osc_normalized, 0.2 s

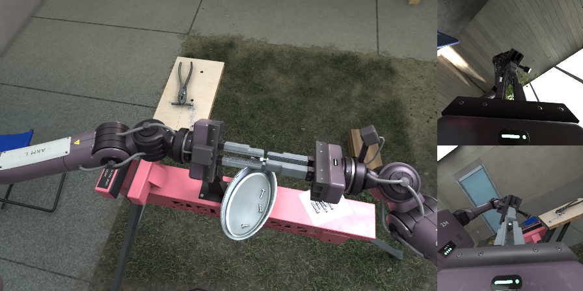R 450 -142 369, 0 100 0, 93 0 -37, 12. L 450 -113 370, 0 -100 0, 72 0 69, 12. Camera 191 -131 878, 47 16 -87, 22 -97 -6

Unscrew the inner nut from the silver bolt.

[-0.001, -0.002, 0.002, -0.002, -0.696, -0.005, 1.00, 0.000, 0.001, 0.003, 0.005, 0.707, -0.003, 0.99]
